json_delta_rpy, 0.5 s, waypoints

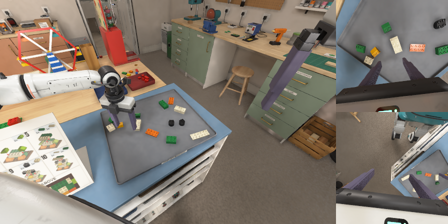R 410 -162 1188, 0 0 -100, 0 100 0, 128. L 458 354 872, 0 0 -100, 12 -99 0, 77. Base. Head 20 45. Camera 147 28 1368, 66 24 -71, 34 -94 0

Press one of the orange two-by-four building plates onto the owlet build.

{"right": {"position": {"x": -0.2, "y": 0.1, "z": 0.0}}, "left": {"position": {"x": 44.0, "y": -110.7, "z": -17.8}, "rotation": {"roll": 0.1, "pitch": -0.1, "yaw": -9.5}}, "base": {"forward": -0.1, "left": 0.0, "turn_left": 0.0}, "head": {"pan": -0.1, "tilt": 0.0}}
